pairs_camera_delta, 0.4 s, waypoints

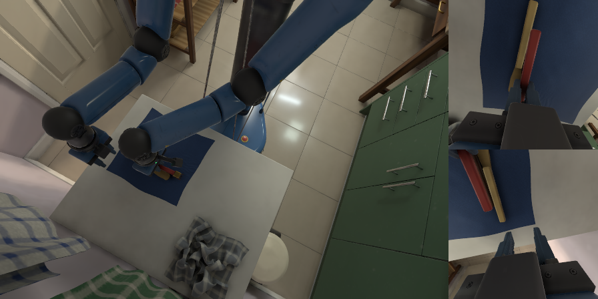R -383 24 661, -12 37 92, -44 81 -38, 40. L -225 54 692, -8 30 95, 41 -86 30, 13. Base. Camera 1521, 8 -30 -95

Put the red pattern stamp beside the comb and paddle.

R: position x=+0 y=+0 z=+0 | L: position x=-6 y=+3 z=+18 rotation rx=+0.2 ry=-0.2 rz=-0.1 grip=-13 | base forward=+0 left=+0 turn_left=+0.0
